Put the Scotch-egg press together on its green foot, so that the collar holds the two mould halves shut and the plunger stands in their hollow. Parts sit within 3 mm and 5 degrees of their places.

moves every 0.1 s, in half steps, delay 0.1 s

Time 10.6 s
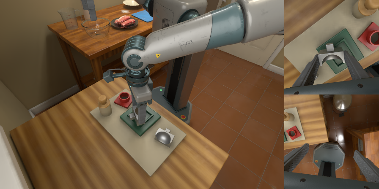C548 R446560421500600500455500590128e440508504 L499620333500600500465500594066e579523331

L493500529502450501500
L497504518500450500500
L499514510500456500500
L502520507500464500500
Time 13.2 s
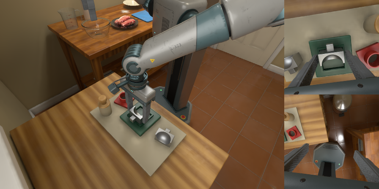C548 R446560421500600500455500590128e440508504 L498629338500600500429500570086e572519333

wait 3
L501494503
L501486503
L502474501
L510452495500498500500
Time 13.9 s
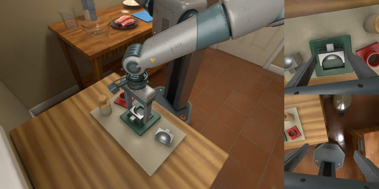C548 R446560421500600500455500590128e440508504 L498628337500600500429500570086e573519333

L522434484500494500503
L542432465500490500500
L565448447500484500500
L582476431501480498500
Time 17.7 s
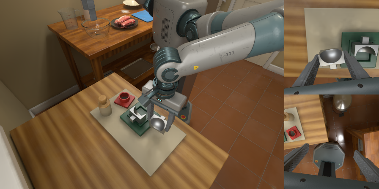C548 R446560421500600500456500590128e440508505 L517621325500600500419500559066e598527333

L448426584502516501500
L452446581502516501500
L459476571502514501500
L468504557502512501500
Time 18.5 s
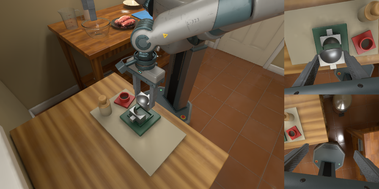C548 R446560421500600500455500590128e440508504 L505616344501600500429501570066e583514338

L501546504
L501530503
L503514503
L501504503
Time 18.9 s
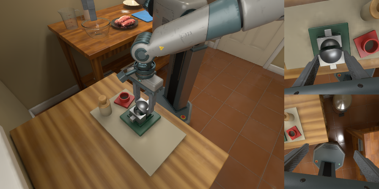C548 R446560421500600500455500590128e440508505 L505624344501600500429500570066e580517335

hold
hold
hold
L498498499
L496498499501502503500
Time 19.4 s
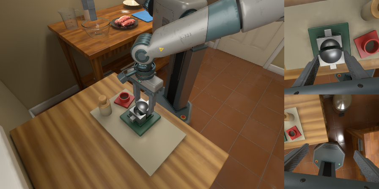C548 R446560421500600500456500590128e440508505 L505625344500600500429500570066e579517335

L495500496
L496502499
L498504499
L499508502
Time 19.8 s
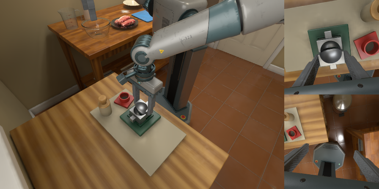C548 R446560421500600500456500590128e440508505 L504625343499600501429499571066e580518334

L501510503
L501512503
L501512503
L501510503
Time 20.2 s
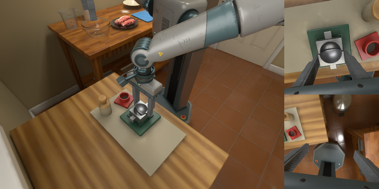C548 R446560421500600500455500590128e440508505 L504627343499600501429499571066e579519334

L501508503
L501504504
hold
hold
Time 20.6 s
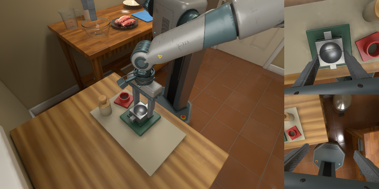C548 R446560421500600500455500590128e440508505 L504629343499600501429499571066e578520333

L501498503
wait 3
L501498503500500500520
hold
hold
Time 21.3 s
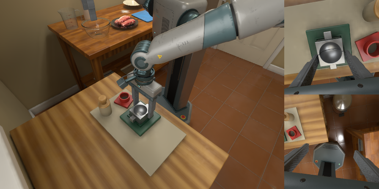C548 R446560421500600500456500590128e440508505 L504629343500600501429499571086e578520333

hold
L501496503
hold
L501494503
L501486503
L499474504
L493452510
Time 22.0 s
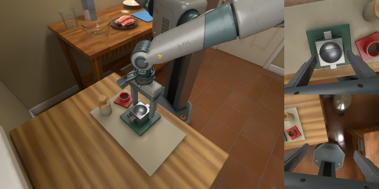C548 R446560421500600500455500590128e440508505 L504629343500600501429499571086e578520333

L486434519
L467428538
L451436556498500499486
L433460573e418468522
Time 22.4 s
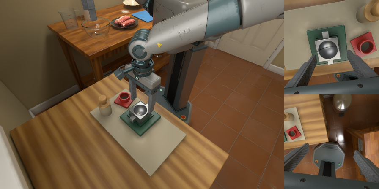C548 R446560421500600500456500590128e440508505 L502620346499600501429499571086e578515336

L423490585e399494508
L423528585e392532485
L430558577502500501500e392560470
L447566561e412568466
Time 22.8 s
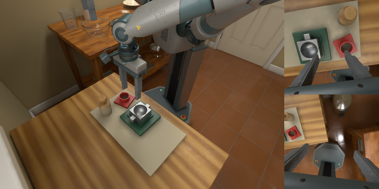C548 R446560421500600500456500590128e440508504 L490616358500600499429501571072e564512339

L464556543e434554475
L482534526
hold
hold
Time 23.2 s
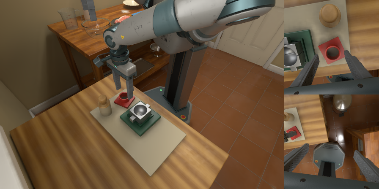C548 R446560421500600500455500590128e440508504 L482626366500600500429500571072e551520335

hold
hold
hold
hold
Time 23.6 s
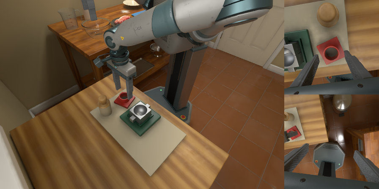C548 R446560421500600500456500590128e440508504 L482627366500600500429500571072e551521335

hold
hold
L500498500
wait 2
L501498503
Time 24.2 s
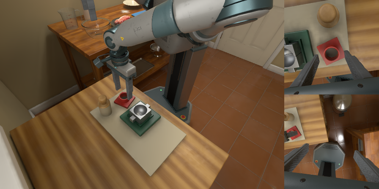C548 R446560421500600500455500590128e440508504 L482627366500600500429500571072e551521335

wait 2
L501512504500498500500
L501526504
L503538505
L503540503
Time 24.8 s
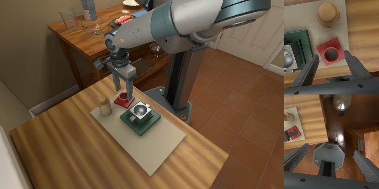C548 R446560421500600500455500590128e440508504 L482629366500600500429500570072e550521334

L501532503
L501520503
L501510503
hold
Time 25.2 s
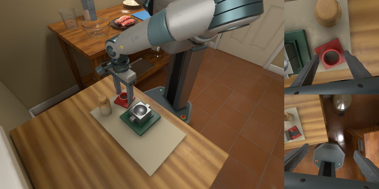C548 R446560421500600500455500590128e440508504 L482635366500600501429500570072e548524334

hold
L501498503500500500460
L501498503500500500460
L501500503498500499460
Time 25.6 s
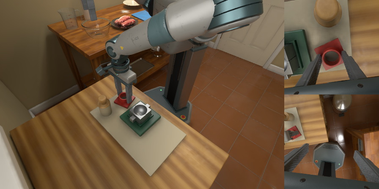C548 R446560421500600500455500590128e440508504 L482635366500600501429500570049e547524334

L501500503498500499490
L501500503500500500490
L501500503500500500490
hold
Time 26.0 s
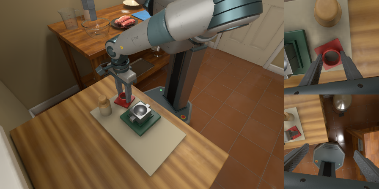C548 R446560421500600500455500590128e440508504 L482635366500600500429500570049e547524334

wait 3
L501488503
L503472503
L505444497
L512420489500504500500
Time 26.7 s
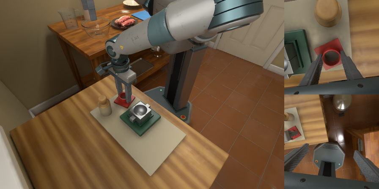C548 R446560421500600500455500590128e440508504 L482634366500600500429500570049e548523334

L527404468500512500500e574490492
L541404448500520500500e593504483
L559424424500526500500e610526471
L570450409498530499500e613542468
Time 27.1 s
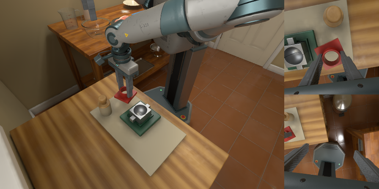C548 R446560421500600500455500590128e440508504 L485620362500600500433499574049e559521333

L573480408499530497500e602556467
L567502414499528497500
L552516434499522497500
L537518455498516499500
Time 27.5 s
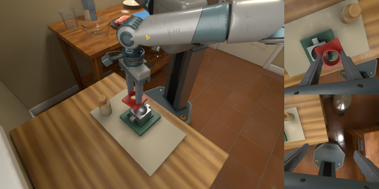C548 R446560421500600500455500590128e440508504 L497615347499600501446499584049e578529328

L520512477
L509506492498504499500
hold
hold
